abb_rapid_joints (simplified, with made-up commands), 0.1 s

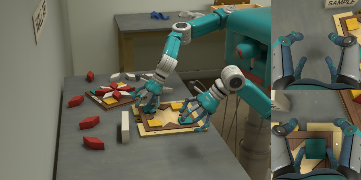R joints 86 12 -82 52 -120 69 32, 637 -29 44, 49 -9 -87, -74 -57 -36, 90, tips 0 -58 124, 57 0 123, 0 46 123, -48 0 123. L joints 39 29 3 97 -139 93 -52, 597 312 136, 58 -27 -77, 20 -87 46, 75, tips 0 45 123, 44 0 123, 0 -44 123, -44 0 123. Torso joints 435. Base. Camera 1152 1270 759, -31 -85 -42, -94 35 -2
T_ROB_R: MoveAbsJ [85.6,12.2,-81.9,52.4,-119.8,69.2,31.6], v10, fine, tool0;
T_ROB_R: g_MoveTo 90.4;
T_ROB_R: Set_thumb [0.0,-57.6,123.5];
T_ROB_R: Set_index [56.9,0.0,123.3];
T_ROB_R: Set_middle [0.0,46.2,122.5];
T_ROB_R: Set_ring [-48.0,0.0,123.3];
T_ROB_L: MoveAbsJ [39.0,29.4,3.3,96.8,-139.0,93.5,-52.0], v10, fine, tool0;
T_ROB_L: g_MoveTo 75.5;
T_ROB_L: Set_thumb [0.0,44.8,123.4];
T_ROB_L: Set_index [44.1,0.0,122.9];
T_ROB_L: Set_middle [0.0,-44.1,122.9];
T_ROB_L: Set_ring [-44.1,0.0,122.9];
Set_torso [434.9];
Set_base [0.0,0.0,0.0];

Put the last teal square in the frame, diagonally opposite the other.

T_ROB_R: MoveAbsJ [85.7,12.5,-81.9,53.1,-119.8,69.3,31.9], v30, fine, tool0;
T_ROB_R: g_MoveTo 104.0;
T_ROB_R: Set_thumb [0.0,-58.6,123.5];
T_ROB_R: Set_index [58.9,0.0,123.3];
T_ROB_R: Set_middle [0.0,59.2,122.5];
T_ROB_R: Set_ring [-56.9,0.0,123.2];
T_ROB_L: g_MoveTo 76.2;
T_ROB_L: Set_thumb [0.0,44.7,123.4];
T_ROB_L: Set_index [44.4,0.0,122.9];
T_ROB_L: Set_middle [0.0,-44.4,122.9];
T_ROB_L: Set_ring [-44.4,0.0,122.9];
Set_base [0.1,0.0,0.0];
